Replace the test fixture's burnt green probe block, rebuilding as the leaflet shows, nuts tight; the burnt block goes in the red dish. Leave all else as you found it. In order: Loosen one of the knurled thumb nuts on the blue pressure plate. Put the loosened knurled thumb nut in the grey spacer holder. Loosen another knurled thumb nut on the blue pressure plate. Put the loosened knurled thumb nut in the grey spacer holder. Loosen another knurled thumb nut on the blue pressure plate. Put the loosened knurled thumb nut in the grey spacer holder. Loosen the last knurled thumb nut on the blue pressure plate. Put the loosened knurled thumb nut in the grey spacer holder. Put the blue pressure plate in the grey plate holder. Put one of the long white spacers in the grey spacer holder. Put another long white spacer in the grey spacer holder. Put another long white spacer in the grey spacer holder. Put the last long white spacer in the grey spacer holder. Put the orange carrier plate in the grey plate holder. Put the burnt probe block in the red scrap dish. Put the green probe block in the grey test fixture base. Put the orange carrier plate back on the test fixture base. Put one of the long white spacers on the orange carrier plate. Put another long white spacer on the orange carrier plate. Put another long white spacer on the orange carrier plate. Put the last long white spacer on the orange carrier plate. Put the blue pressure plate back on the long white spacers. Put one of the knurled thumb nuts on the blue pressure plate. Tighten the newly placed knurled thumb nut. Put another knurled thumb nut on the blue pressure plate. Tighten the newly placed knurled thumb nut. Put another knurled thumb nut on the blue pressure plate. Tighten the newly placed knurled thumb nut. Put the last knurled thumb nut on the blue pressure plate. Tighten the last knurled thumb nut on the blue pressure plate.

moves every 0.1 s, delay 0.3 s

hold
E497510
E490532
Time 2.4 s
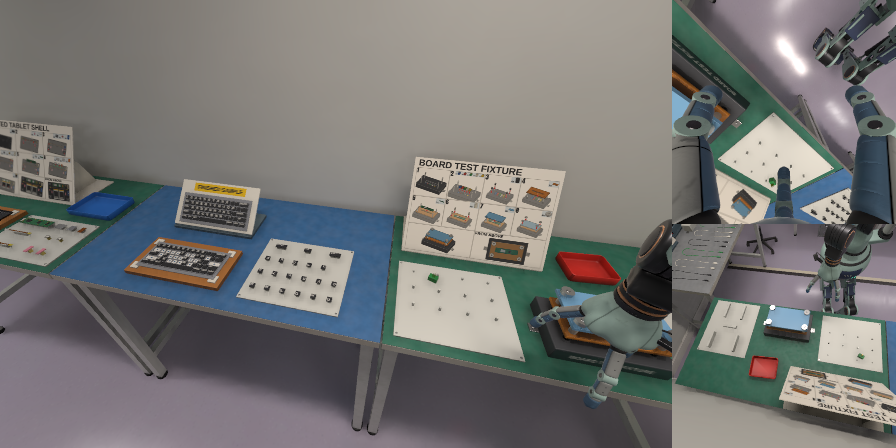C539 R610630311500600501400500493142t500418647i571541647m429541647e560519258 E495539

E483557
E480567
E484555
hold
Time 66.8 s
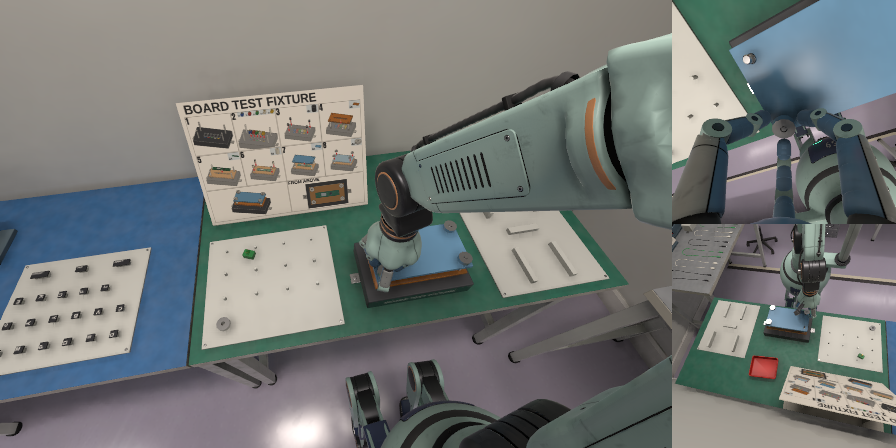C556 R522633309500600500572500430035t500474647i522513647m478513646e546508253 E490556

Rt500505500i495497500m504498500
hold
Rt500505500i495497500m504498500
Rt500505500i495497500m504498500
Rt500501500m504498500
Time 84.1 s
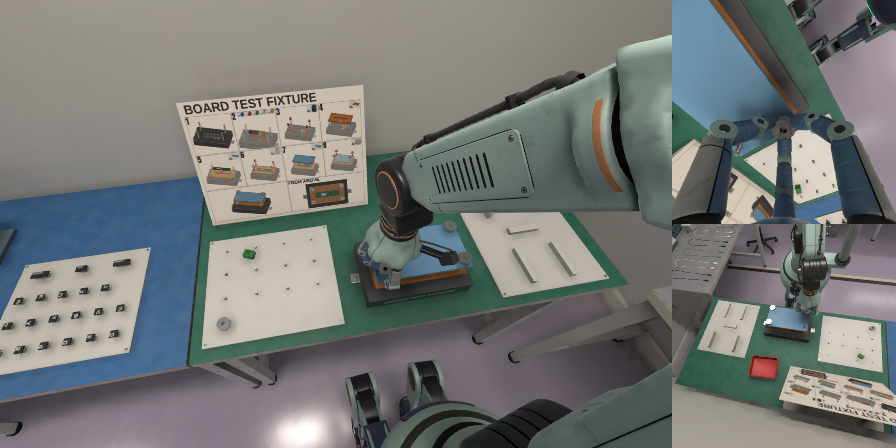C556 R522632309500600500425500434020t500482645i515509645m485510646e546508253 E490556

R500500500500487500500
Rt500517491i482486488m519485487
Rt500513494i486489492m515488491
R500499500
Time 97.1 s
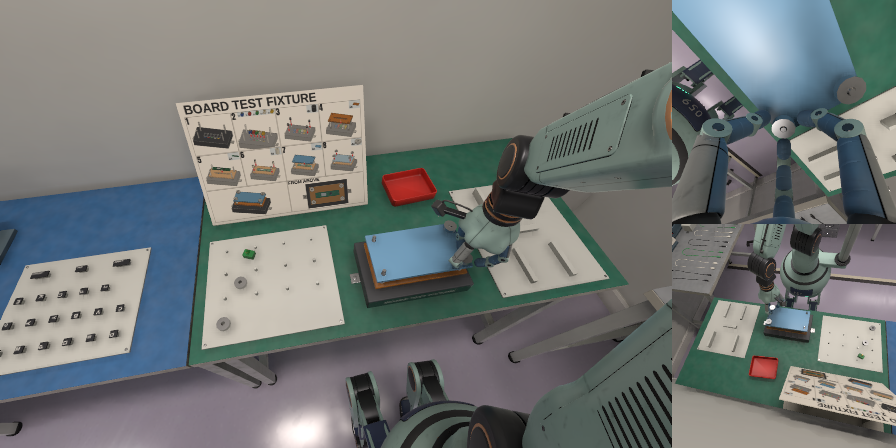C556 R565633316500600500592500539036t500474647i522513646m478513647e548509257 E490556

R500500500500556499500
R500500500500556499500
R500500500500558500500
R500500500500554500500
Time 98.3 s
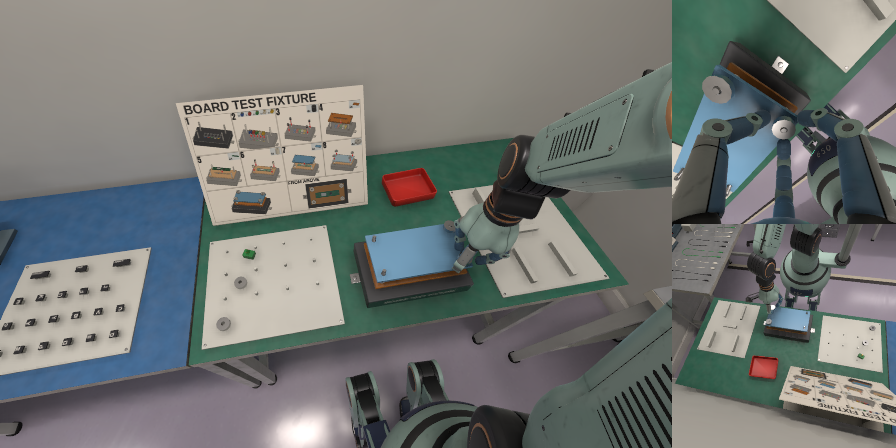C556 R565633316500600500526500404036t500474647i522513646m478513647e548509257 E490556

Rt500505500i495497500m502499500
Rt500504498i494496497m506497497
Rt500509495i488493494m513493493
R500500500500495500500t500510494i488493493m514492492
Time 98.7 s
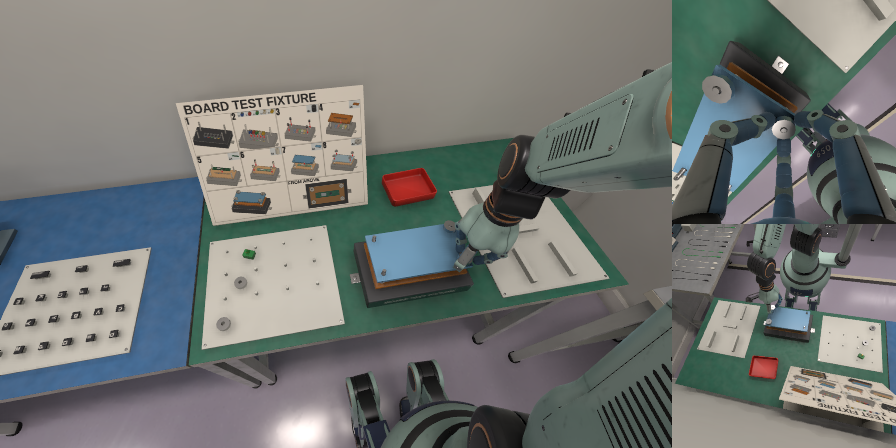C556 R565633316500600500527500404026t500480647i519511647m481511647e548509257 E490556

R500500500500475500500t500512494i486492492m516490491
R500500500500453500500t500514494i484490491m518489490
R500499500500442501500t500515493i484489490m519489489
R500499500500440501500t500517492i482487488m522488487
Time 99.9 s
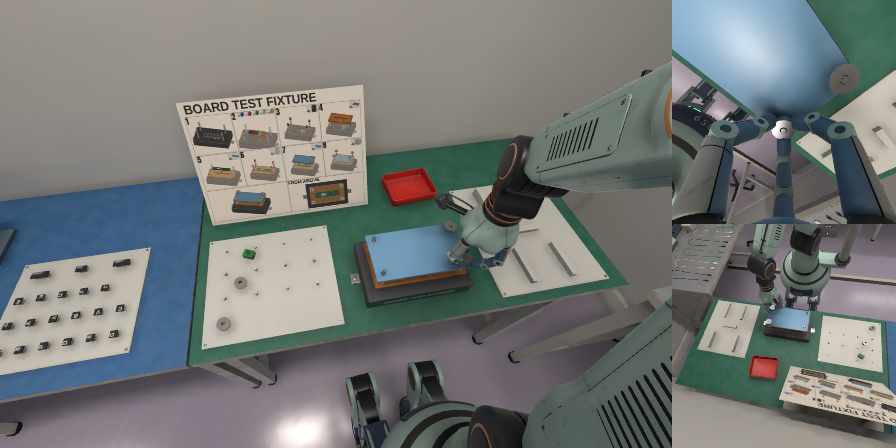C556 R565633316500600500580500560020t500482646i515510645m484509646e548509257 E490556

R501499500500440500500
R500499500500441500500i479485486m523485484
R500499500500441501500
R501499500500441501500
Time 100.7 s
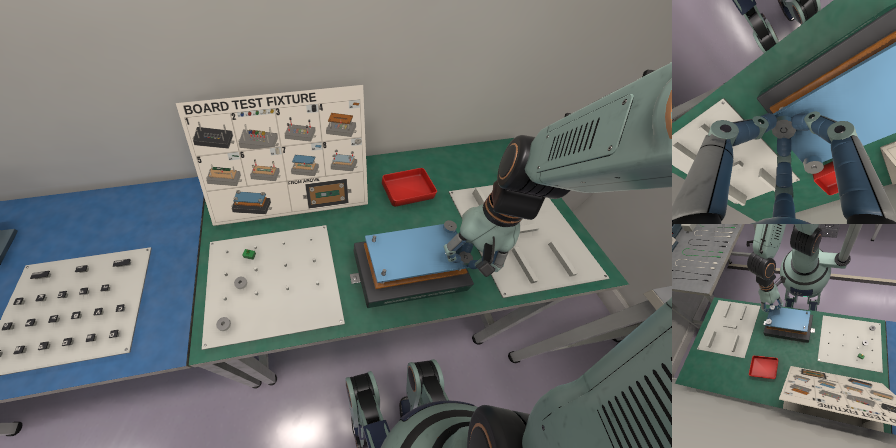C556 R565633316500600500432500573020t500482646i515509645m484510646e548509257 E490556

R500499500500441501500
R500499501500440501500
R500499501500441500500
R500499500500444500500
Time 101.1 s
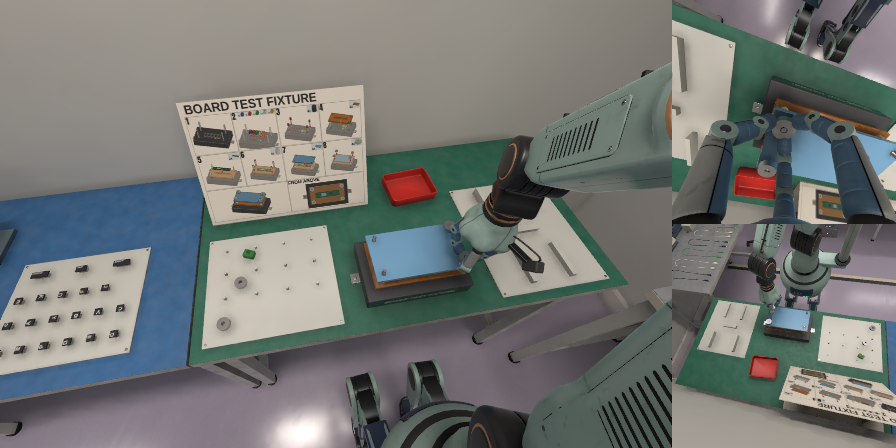C556 R565633316500600500402500482020t500482646i515509645m484509646e548509257 E490556

R500499500500465500500
hold
Rt500517491i482486488m520486487
Rt500514494i487488492m515488491
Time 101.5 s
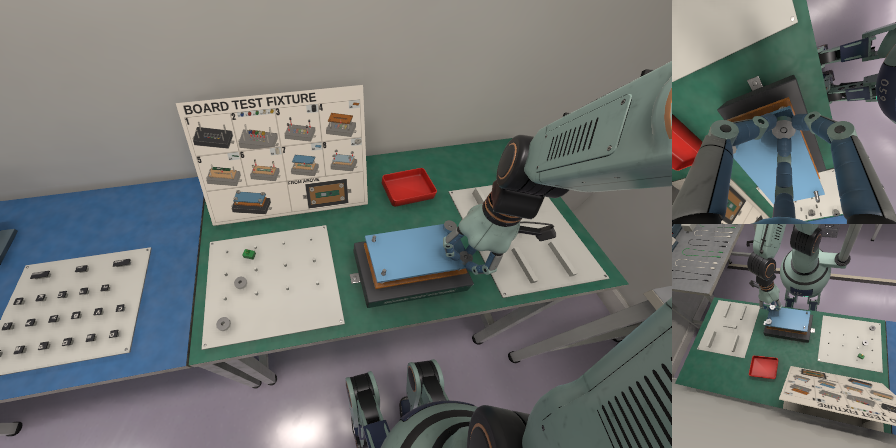C556 R565633316500600499438500422020t500482646i515509645m484510646e548509257 E490556

Rt500514493
hold
Rt500508497i493494496m508494496
R500499501500501500500t500501500i499500500m501500500
R500499501500507500500t500498500i502501500m498501500
R500500500500517500500t500496500i503502500m497502500
R500500500500530500500t500496499i503502499m497501499
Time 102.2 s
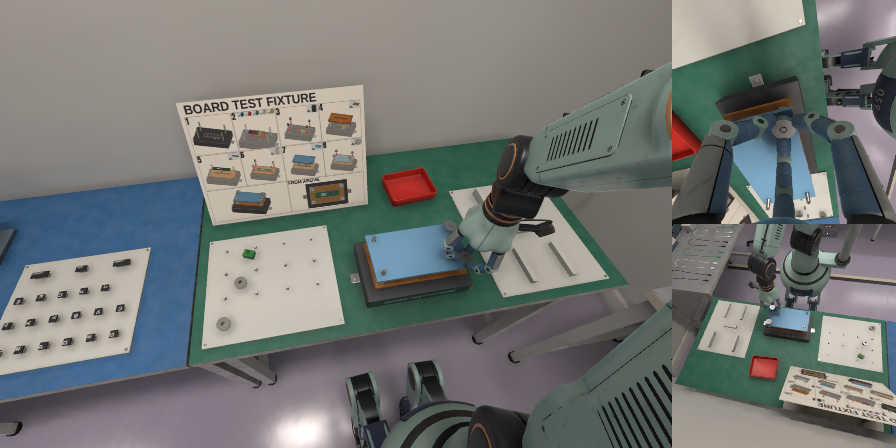C556 R565633316500600500441500419022t500481646i516509646m483510646e548509257 E490556

R500500500500545500500
R500500500500554500500t500497500i502501500m498501500
R500500500500556500500i502501501m498501501
R500500500500557499500i502501501
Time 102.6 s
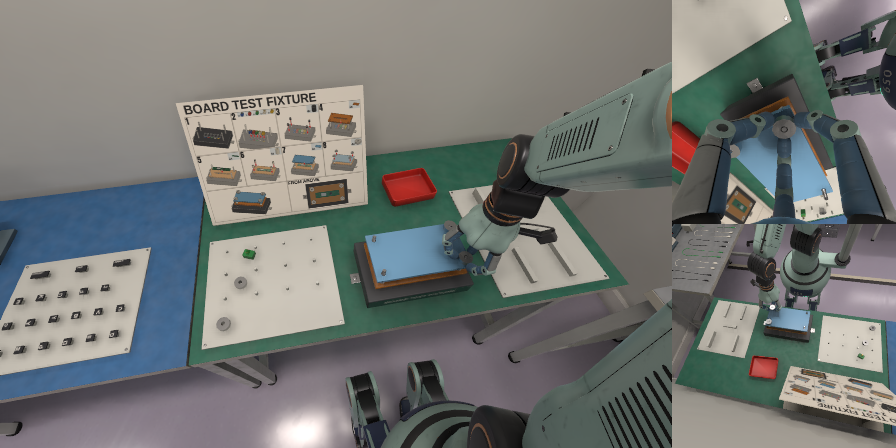C556 R565633316500600500417500445029t500477646i519511646m480512646e548509257 E490556

R500500500500557499500
R500500500500557500500
R500500500500557500500t500499500m499500500
R500501500500558500500
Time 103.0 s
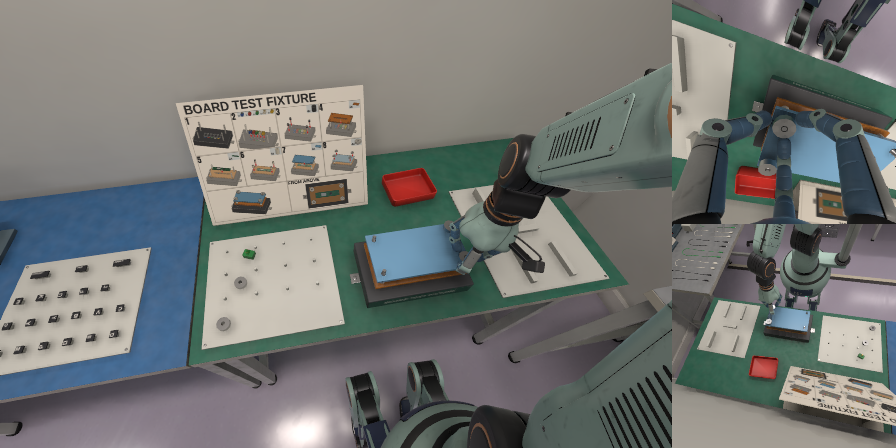C556 R565633316500600500403500526034t500475646i521513646m479512647e548509257 E490556

R500500500500558500500
R500500500500556500500
R500500500500557500500
R500500500500557500500
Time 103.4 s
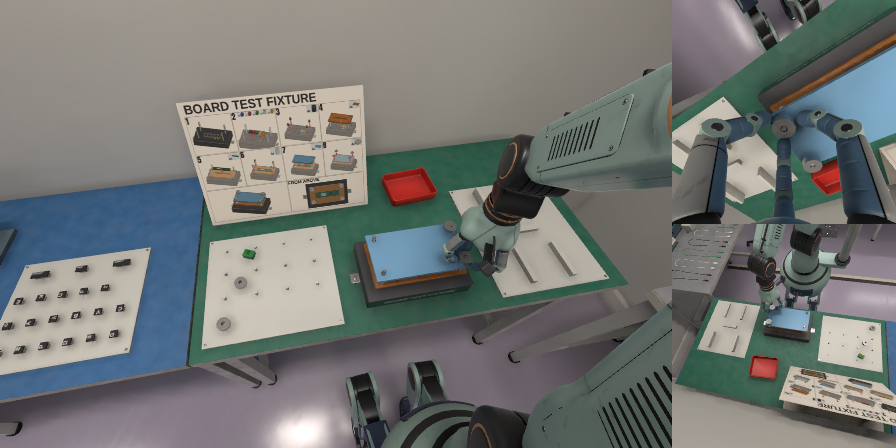C556 R565633316500600500457500590035t500474646i522513646m478512647e548509257 E490556

R500500500500556500500
R500500500500557500500
R500500500499557499500
R500500500499557499500
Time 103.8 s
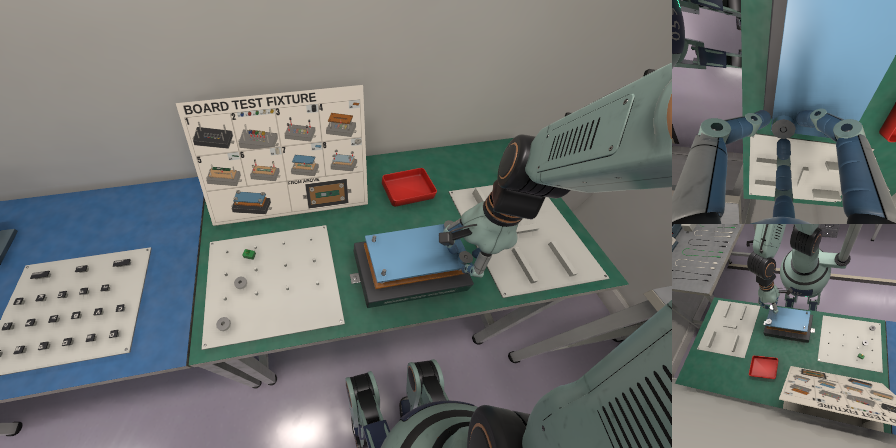C556 R565633316500600500541500591035t500474646i522513646m478513647e548509257 E490556

R500500500500556500500
R500500500501556500500
R500500500500557499500
R500500500500557499500
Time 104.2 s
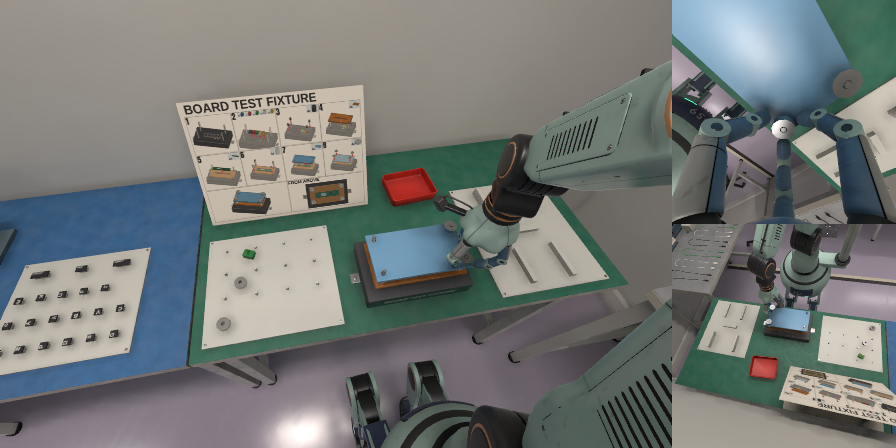C556 R565633316500600499592500538035t500474646i522513646m478513647e548509257 E490556

R500500500500557499500
R500500499500557500500
R500500500500557500500
R500500500500544499500
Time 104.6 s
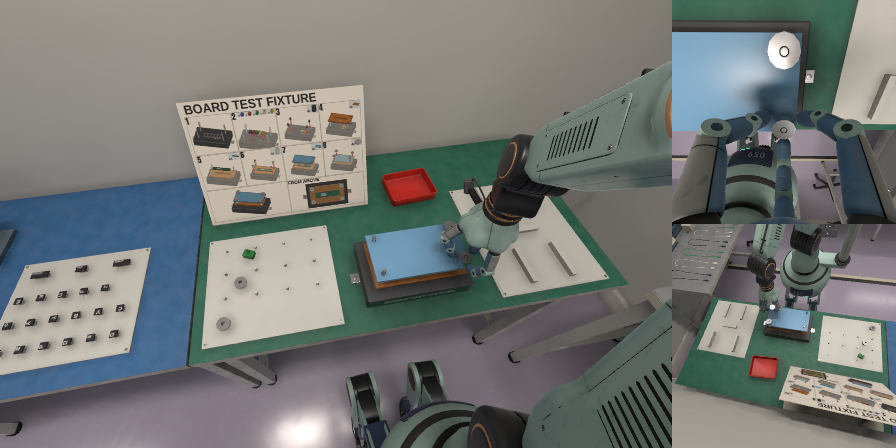C556 R565633316500600500584500446035t500474646i522513646m478513647e548509257 E490556

R500500500500521499500
R500500500500505500500
hold
hold
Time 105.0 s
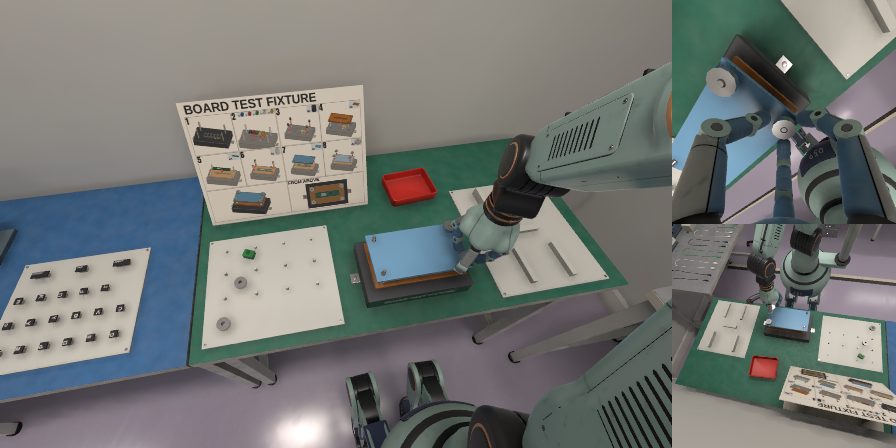C556 R565633316500600500528500404035t500474646i522513646m478513647e548509257 E490556

Rt500504500i496497500m505498500
hold
Rt500504500m505498500
Rt500504500i496498500m505497500
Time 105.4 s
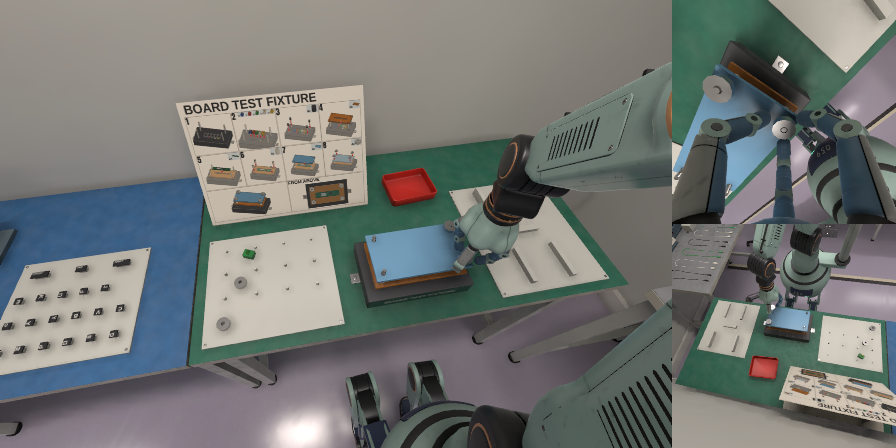C556 R565633316500600500527500404034t500475646i521513647m478512647e548509257 E490556

Rt500504500i496498500
Rt500504501i499500500m500499500
Rt500504498i492496496m508495496
Rt500512494i483490490m518489489
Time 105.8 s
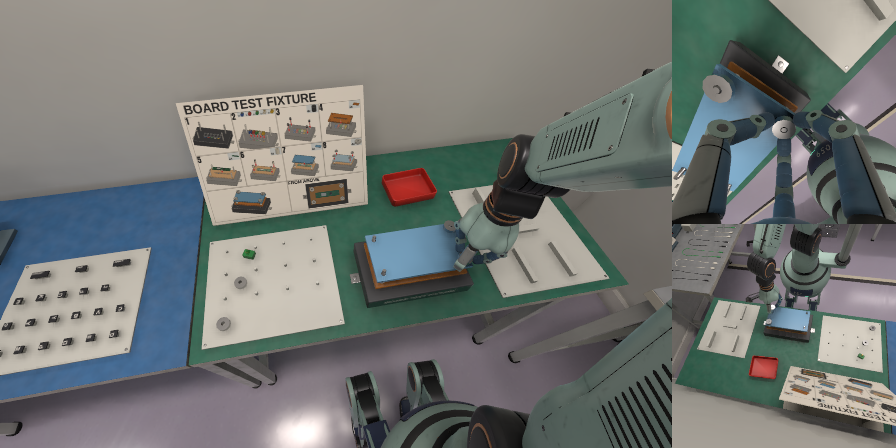C556 R565633316500600500527500404025t500480646i518510647m483510647e548509257 E490556

Rt500518489i474485483m527485482
hold
R500499500500486500500t500518490
R500499500500463500500m525485483
R500499500500447501500
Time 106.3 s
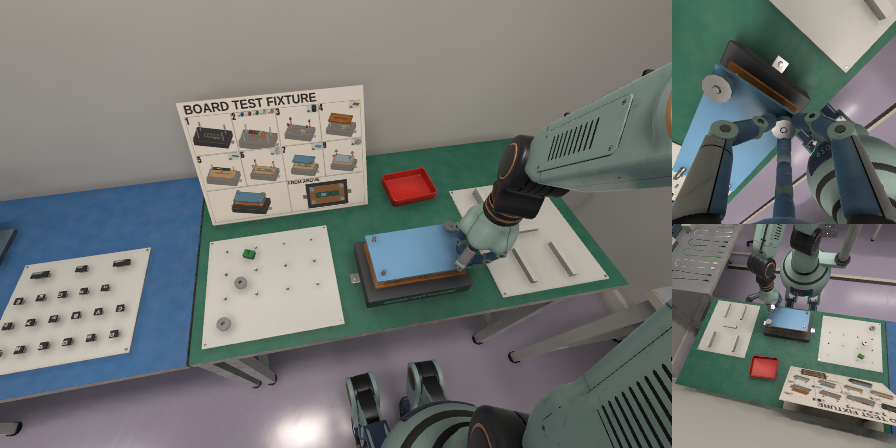C556 R565633316500600500527500404020t500482645i516509646m484510646e548509257 E490556

R500499500500442501500
R500499500500441500500
R500499500500441500500
R500499500500441501500
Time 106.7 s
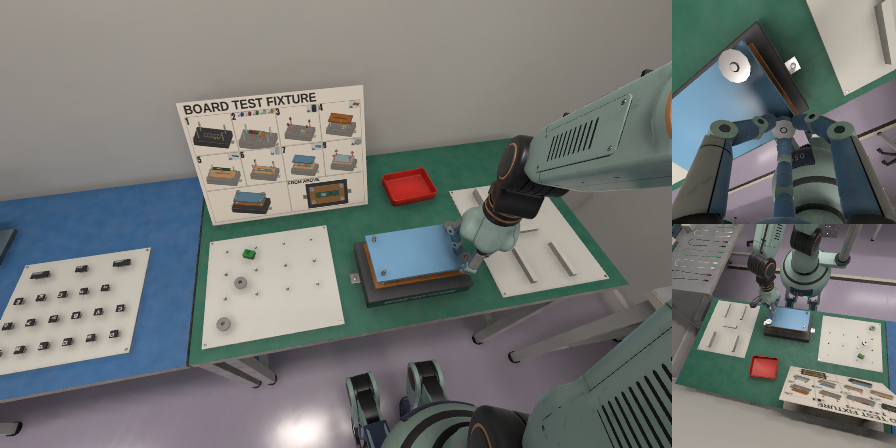C556 R565633316500600500568500427020t500482645i515510646m485509646e548509257 E490556

R500499500500441501500
R500499500500440501500
R500499500500442501500i477484484
R500499500500441501500
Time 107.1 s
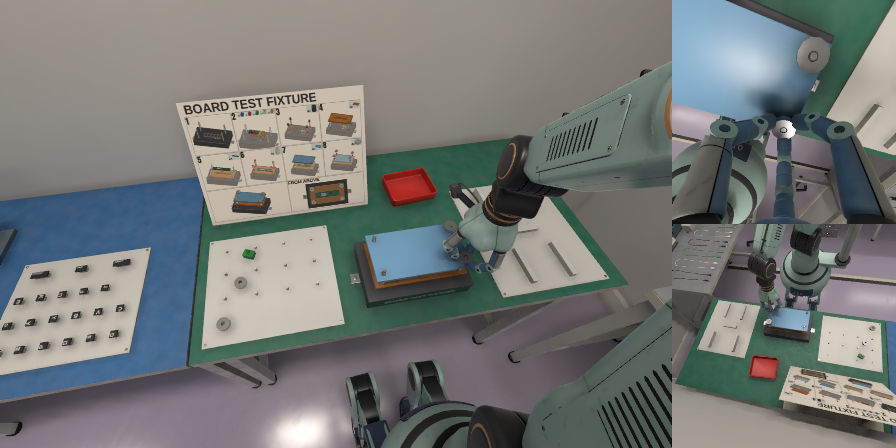C556 R565633316500600500600500507020t500482645i515510646m485509646e548509257 E490556

R500499500500441500500
R500499500500441500500
R500499500500440501500
R500499500500441501500
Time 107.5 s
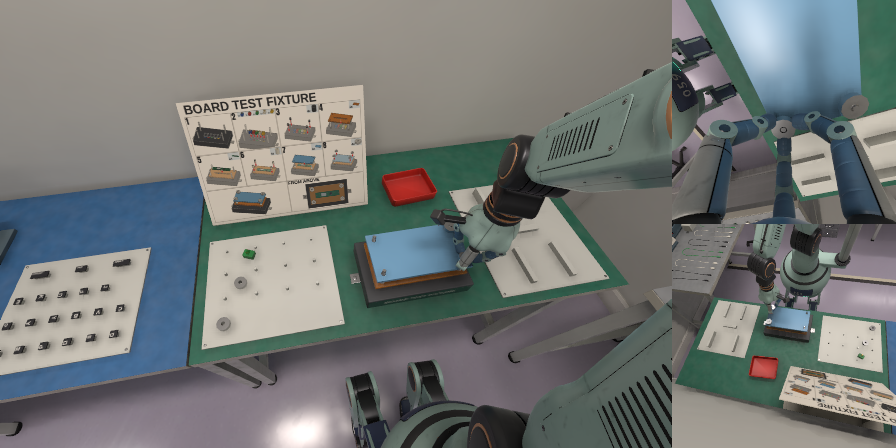C556 R565633316500600500547500588020t500482645i516509646m485509646e548509257 E490556

R500499500500441500500
R500499500500440500500
R501499500500441500500
R501499500500440500500t500519490m523485484
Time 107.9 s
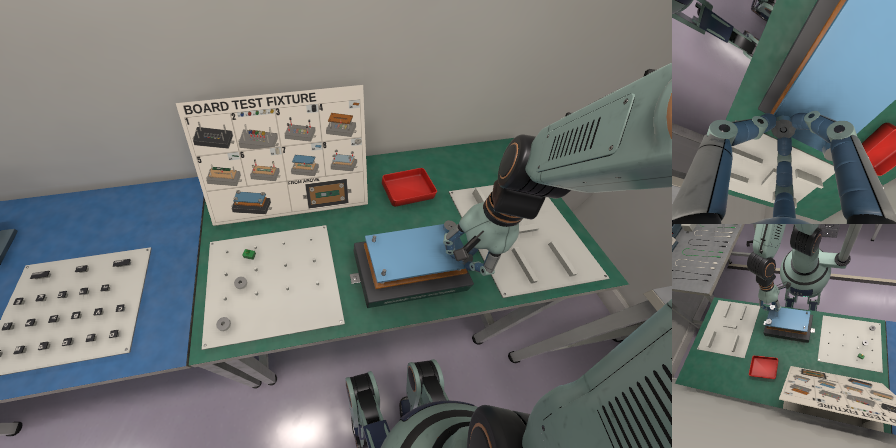C556 R565633316500600500471500596020t500481645i516509646m485509646e548509257 E490556

R501499500500440500500
R501499500500441500500
R501499500500441500500
R501499500500441500500
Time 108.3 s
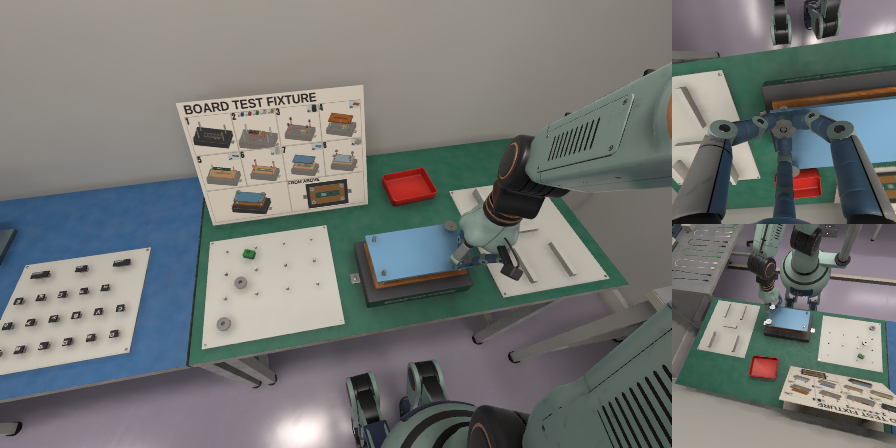C556 R565633316500600500407500536020t500482645i516509646m485510646e548509257 E490556

R501499501500441500500
R501499501500454500500
R501499501500477500500
hold
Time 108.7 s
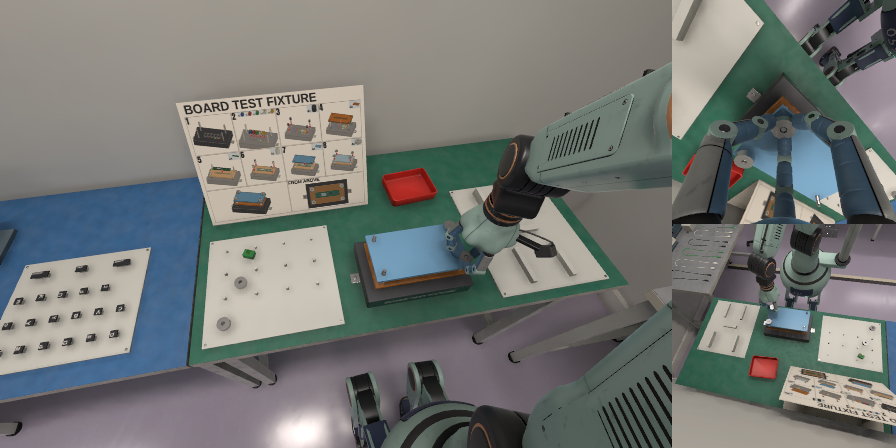C556 R565633316500600500414500450020t500482645i516509646m485509646e548509257 E490556

hold
Rt500514493i482488489m518487489
R501499501500504500500t500505498i494496497m506495497
R501499501500513500500t500499500i501500500m499500500
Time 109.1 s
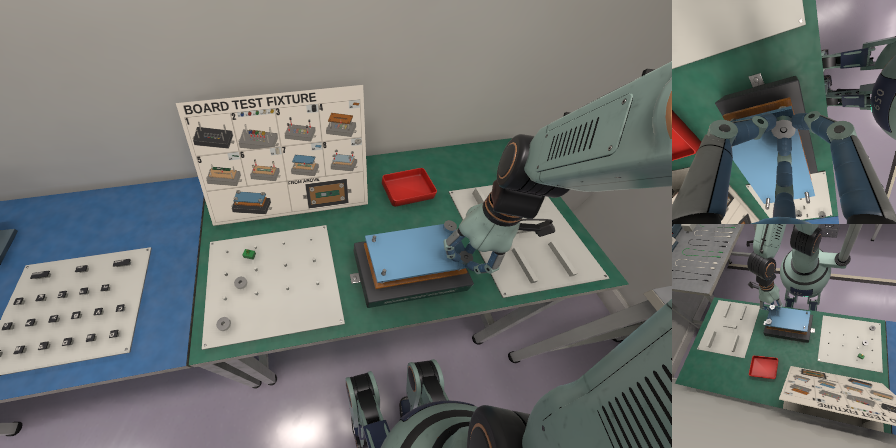C556 R565633316500600500441500419020t500482645i516509646m485509646e548509257 E490556

R500499501500523500500t500497500i502502500m498501500
R500499500500538500500t500495500i503502500m496502500
R500500500500551499500
R500501500500557499500t500498500
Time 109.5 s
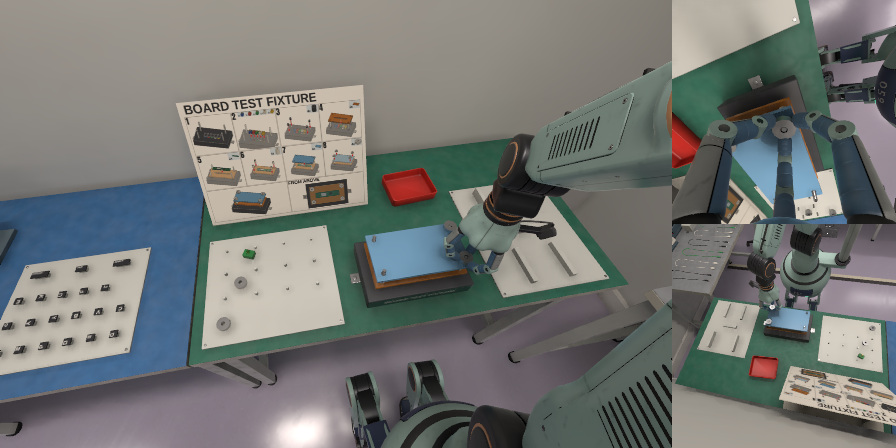C556 R565633316500600500428500431025t500480646i518510647m483511647e548509257 E490556

R500500500500557500500t500499500i502501500m497501500
R500500500500557500500t500499501i502501500
R500500500500557499500t500498501i502501500
R500500500500557499500
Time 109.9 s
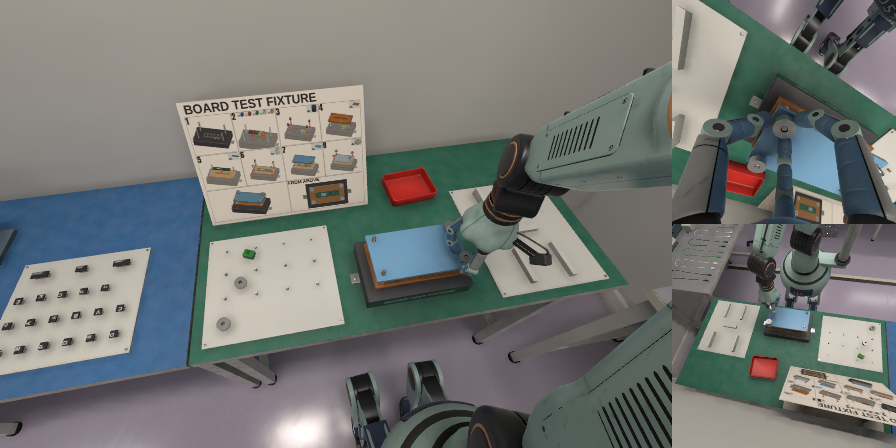C556 R565633316500600500400500505031t500476646i520512646m480513647e548509257 E490556

R500500500500556500500
R500500500500556500500
R500500500500557500500
R500500500500557500500
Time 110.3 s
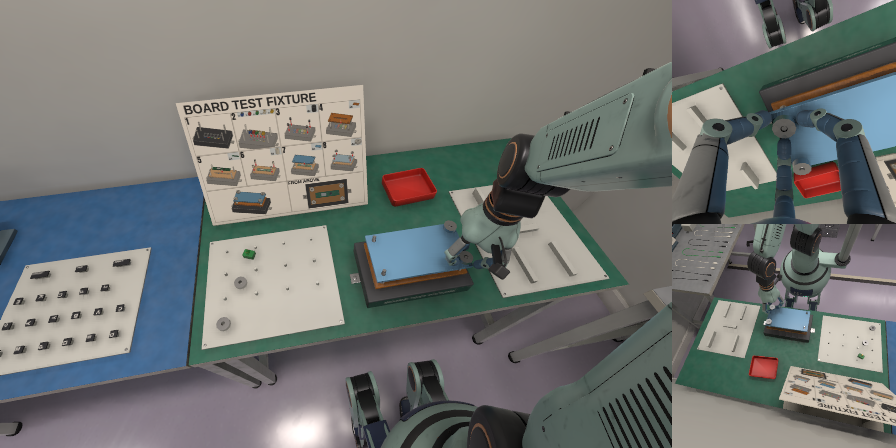C556 R565633316500600500430500572035t500475647i522513646m478513647e548509257 E490556

R500500500500558500500
R500500500500557500500
R500500500500557499500
R500500500500558499500
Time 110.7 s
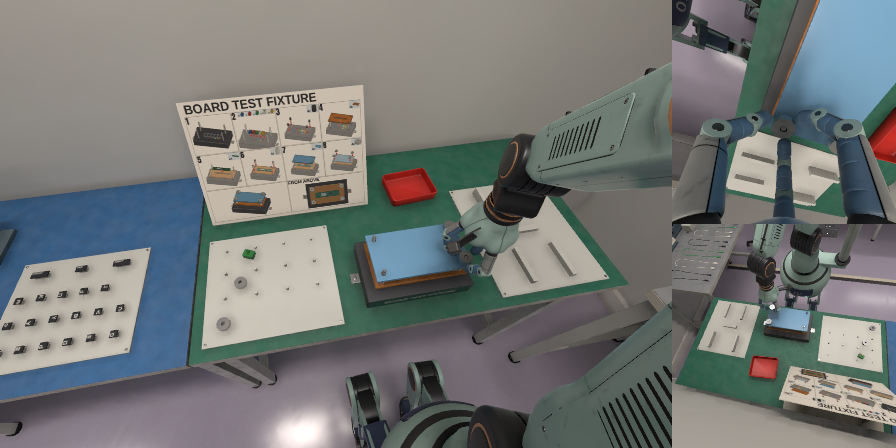C556 R565633316500600500509500600035t500475647i522513646m478513647e548509257 E490556

R500500500500557500500
R500500500500557500500
R500500500500557500500
R500500500500557499500
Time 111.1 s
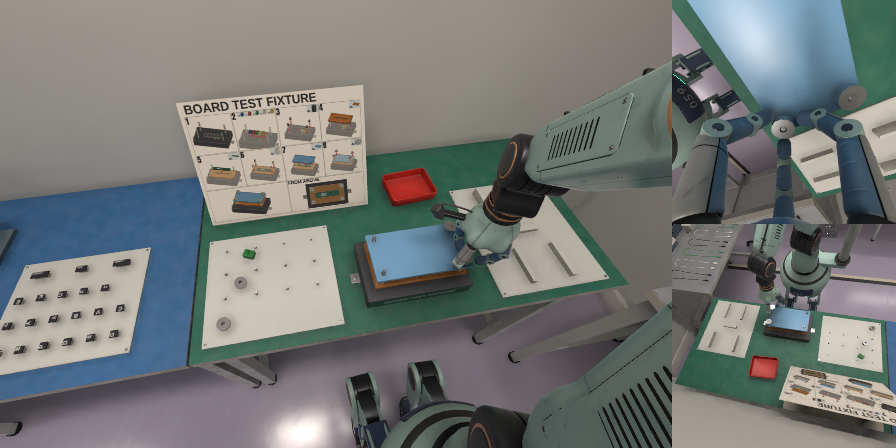C556 R565633316500600500588500548035t500475647i522513646m478513647e548509257 E490556

R500500499500557499500
R500500500500556500500
R500500500500557500500
R500500500500558499500
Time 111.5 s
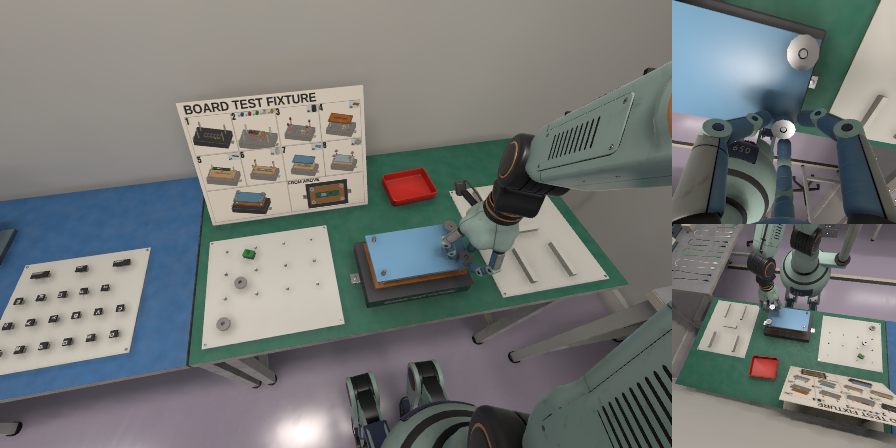C556 R565633316500600500594500465035t500475647i522513646m478513647e548509257 E490556

R500500500500553499500
R500500500500532500500
R500500500500511500500
hold
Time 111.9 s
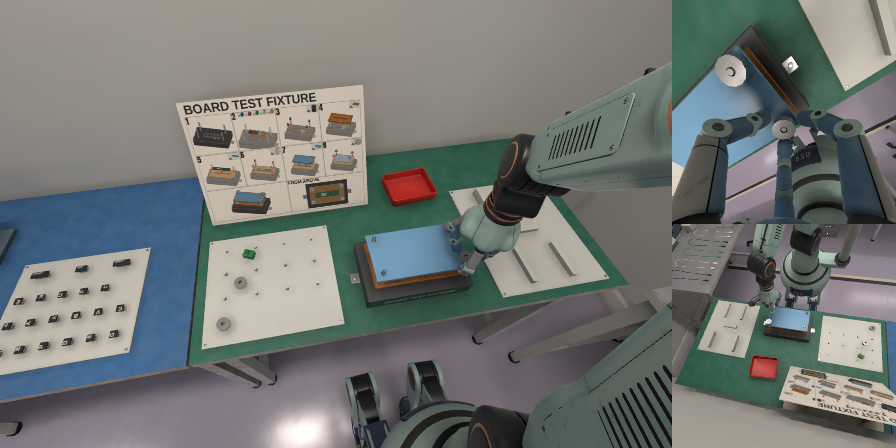C556 R565633316500600500536500407035t500475647i522513646m478513647e548509257 E490556

hold
Rt500505500i496498500m504497500
hold
Rt500505500i496498500m504497500
Rt500505500i496498500m505497500
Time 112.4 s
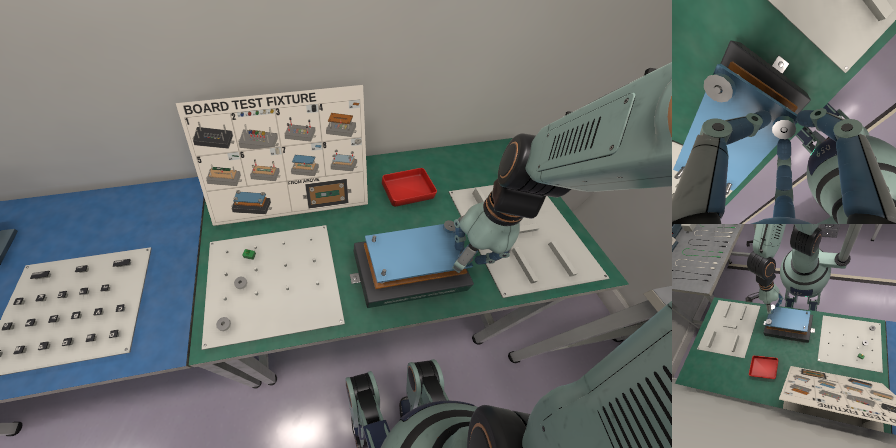C556 R565633316500600500527500404035t500475647i522513646m478513647e548509257 E490556

Rt500502500i498499500m502499500
Rt500508496i491494495m510494495
Rt500515492i481489489m519489488
Rt500521488i475485483m526485482
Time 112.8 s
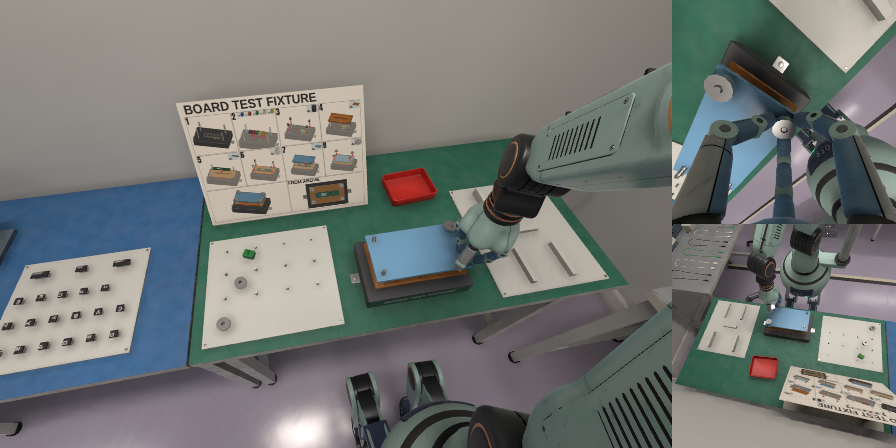C556 R565633316500600500527500404024t500480647i518510647m482510647e548509257 E490556

R500500500500496500500i476487484
R500499500500475500500t500519490i477488485
R500499500500453500500
R500499499500442501500
R500499499500440501500
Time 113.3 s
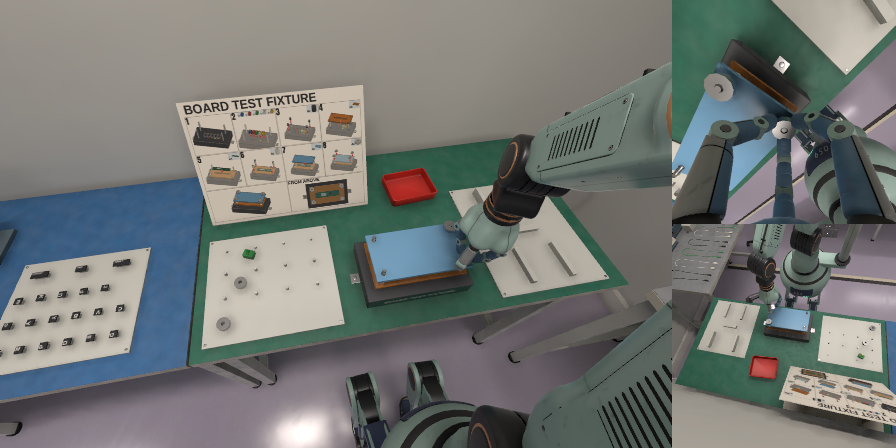C556 R565633316500600500542500409020t500482645i516509645m484509646e548509257 E490556

R500499499500440500500
R500499499500441500500
R501499500500441501500
R501499500500440501500
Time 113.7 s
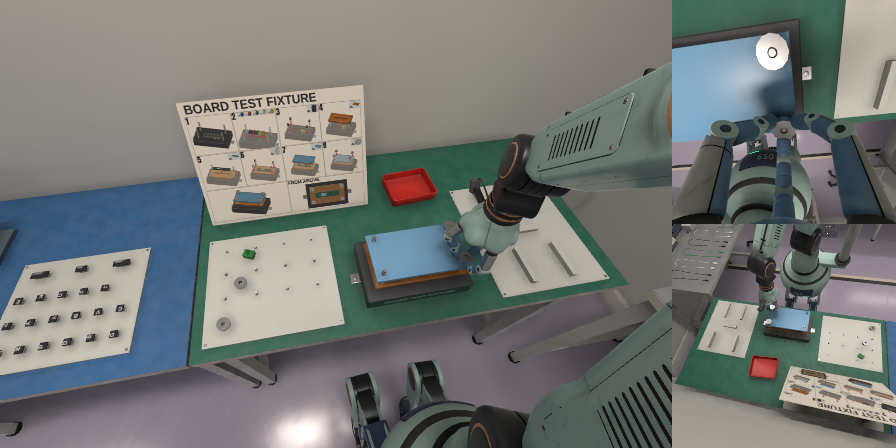C556 R565633316500600500597500474020t500482646i516509645m484509646e548509257 E490556

R501499500500441500500
R501499500500441500500
R501499500500440501500
R501499500500441501500
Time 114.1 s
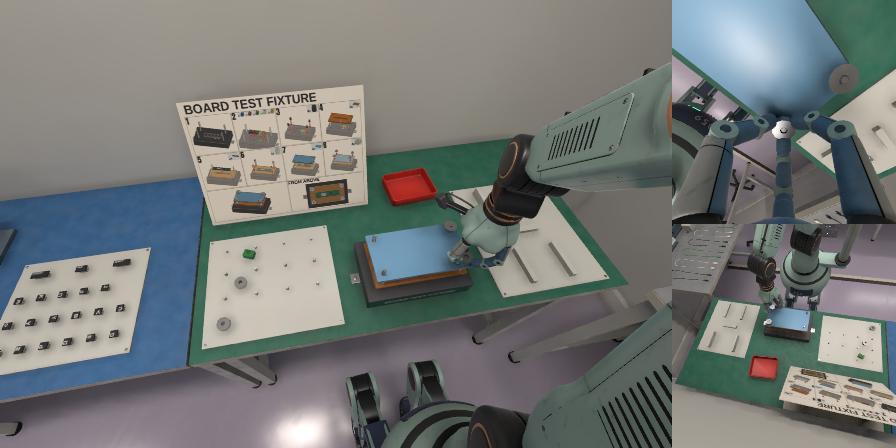C556 R565633316500600500587500550020t500482646i516508645m484509646e548509257 E490556

R501499500500442500500
R501499501500441500500
R501499501500441501500
R501499501500440501500i477489486m524485484
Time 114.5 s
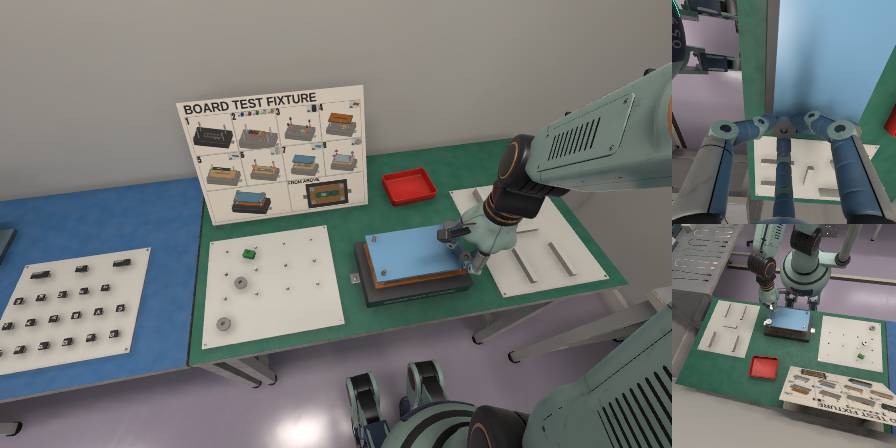C556 R565633316500600500515500599020t500482646i516508645m484509646e548509257 E490556

R501499501500441500500
R500499501500441500500
R500499501500440501500
R500499501500440501500
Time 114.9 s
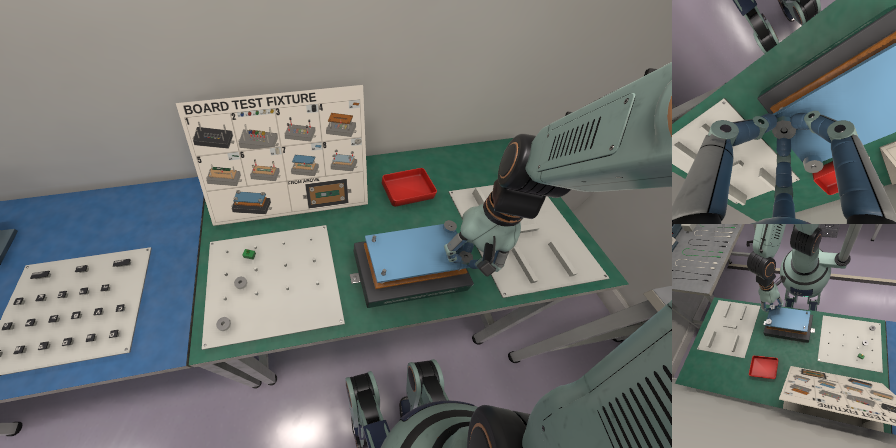C556 R565633316500600500424500565020t500482646i516509645m484509646e548509257 E490556

R500499501501441500500
R500499501501440500500
R500499501500440500500
R500499501500445500500
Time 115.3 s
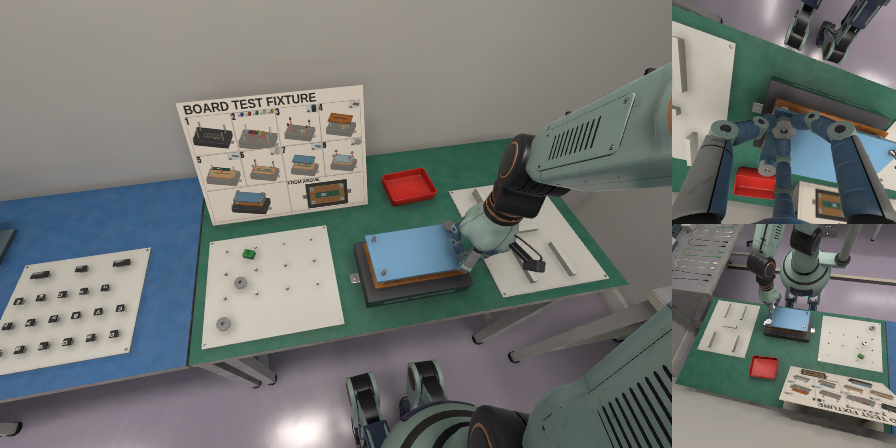C556 R565633316500600500400500493020t500482646i516509645m484509646e548509257 E490556

R499499501500466501500
R499499500500487500500
R500499500500498500500
hold
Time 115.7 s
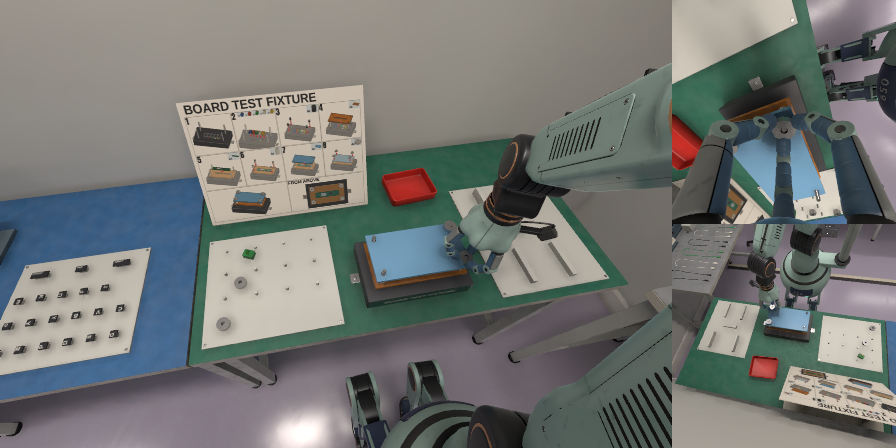C556 R565633316500600500438500422020t500482646i516509645m484509646e548509257 E490556

hold
hold
hold
R499499500
R499498500
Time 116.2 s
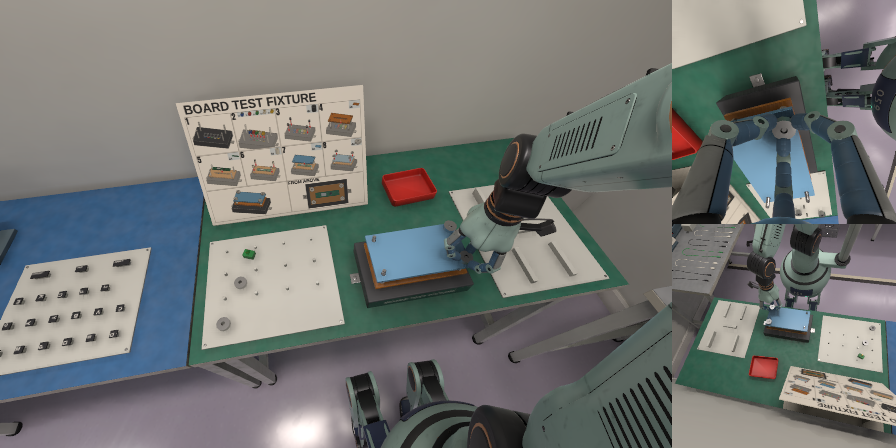C556 R565633316500600500441500419020t500482646i516509645m484509646e548509257 E490556

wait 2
R499498500500501500500t500510495i488495494m513492493
R499498500500504500500t500501500i499500500m501500500
R499498500500512500500t500498500i502501500m498501500
R500499500500523500500t500496500i503502500m496502500
R500500500500538500500t500496499i502502499
R500500500500550499500m497501500
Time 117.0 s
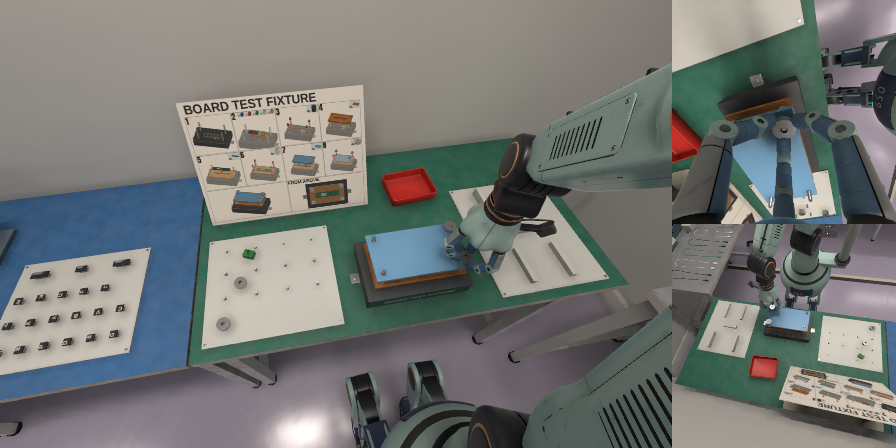C556 R565632316500600500435500424024t500480646i518509646m483510646e548508256 E490556

R500500500499555499500t500498500i501501500m498501500
R500500500500557500500t500498501i502502501m498501500
R500500500500557500500t500498501
R500500500500557500500i502501501
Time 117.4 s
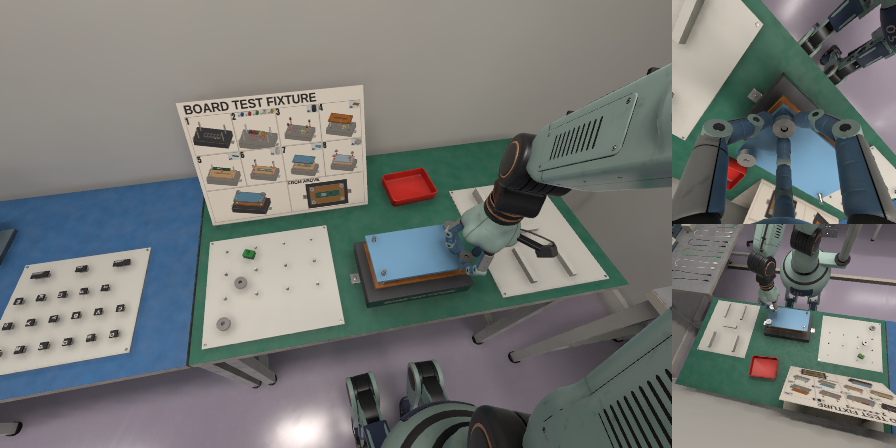C556 R565632316500600500404501473030t500477646i520511645m479511646e548508256 E490556

R500500500500557500500m499501500
R500500500500557500500t500499500
R500500500500557500500
R500500500500556500500i501501500
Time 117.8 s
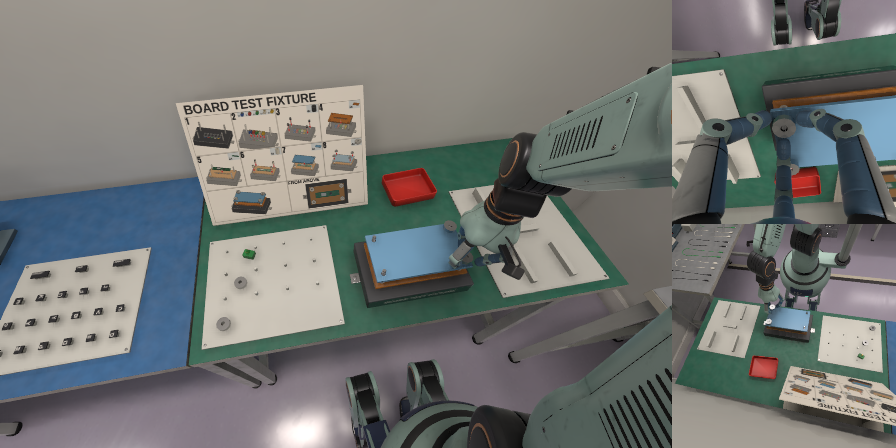C556 R565632316500600500417500556034t500475646i522512646m478512646e548508256 E490556

R500500500499556500500
R500500500499557499500
R500500500500558499500
R500500500501557500500
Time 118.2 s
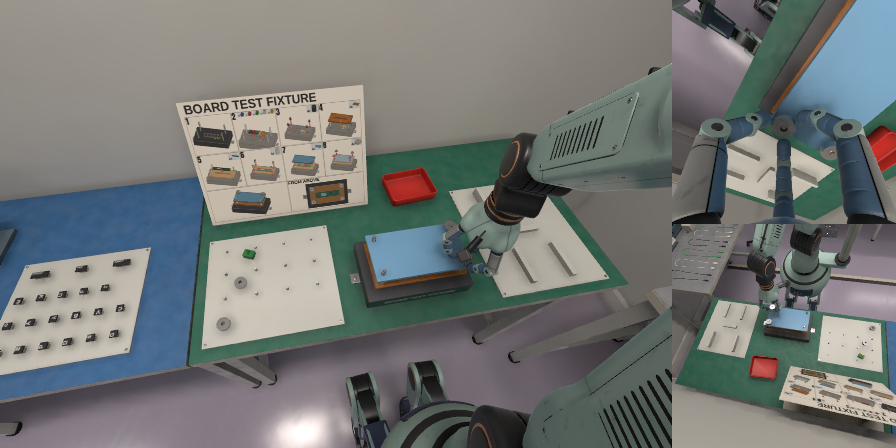C556 R565632316500600500498500600036t500474646i522513647m477513646e548508257 E490556

R500500500500557500500
R500500500500557500500
R500500500500557499500
R500500500500557499500
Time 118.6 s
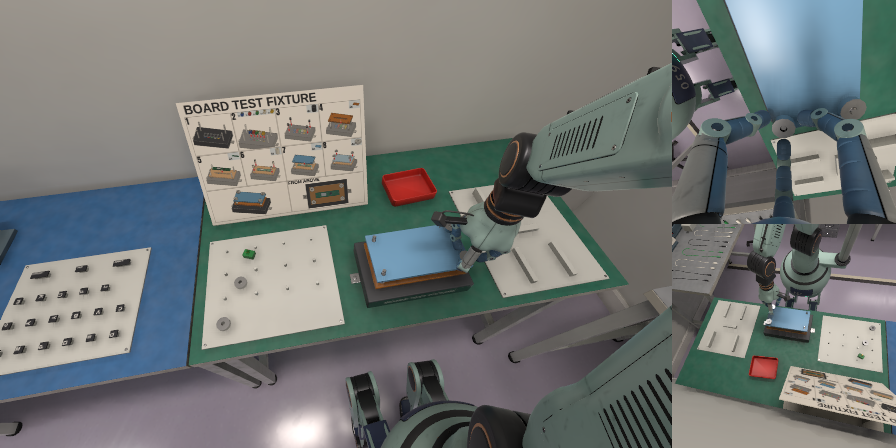C556 R565632316500600500575500566036t500474646i523513647m477513646e548508257 E490556

R500500500500557500500
R500500500500556500500
R500500500500556499500
R500500500500556499500
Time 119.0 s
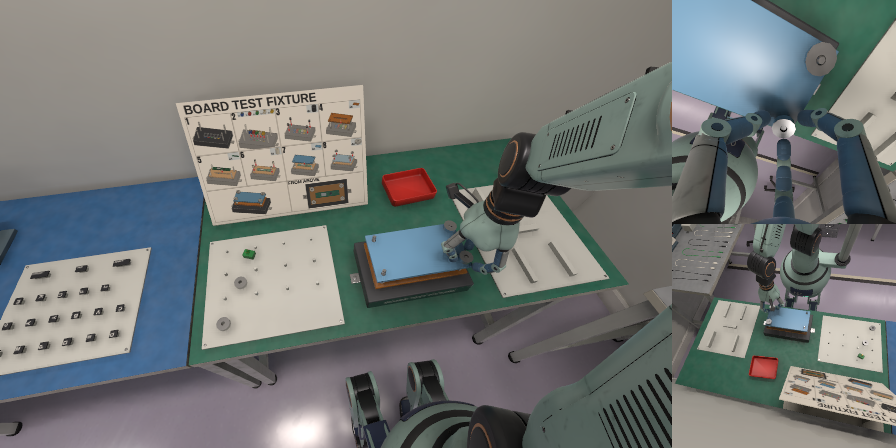C556 R565632316500600500599500485036t500474646i523513647m477513646e548508257 E490556

R500500500500556500500
R500500500500553500500
R500500500500534500500
hold
